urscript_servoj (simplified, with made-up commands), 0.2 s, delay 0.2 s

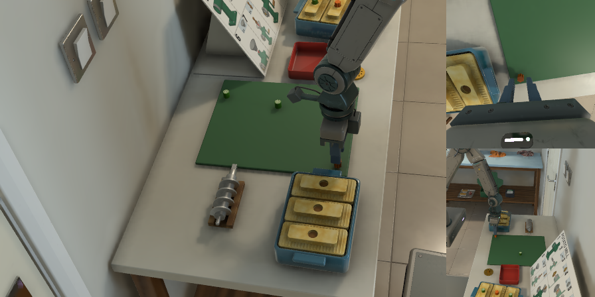R joints -19 26 -18 133 20 24 -15, 420 19 51, -1 0 -100, -1 -100 0, 25. Torso joints 524. Base. Camera 244 924 1047, 30 -63 -72, -94 -31 -13
servoj([-0.3286, 0.4521, -0.3150, 2.3201, 0.3449, 0.4161, -0.2659])
rq_move(197)
set_torso([0.524])
set_base([0.000, 0.000, 0.0000])

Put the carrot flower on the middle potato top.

servoj([-0.3292, 0.4618, -0.3151, 2.3224, 0.3608, 0.4030, -0.2491])
set_base([0.000, 0.000, -0.0001])
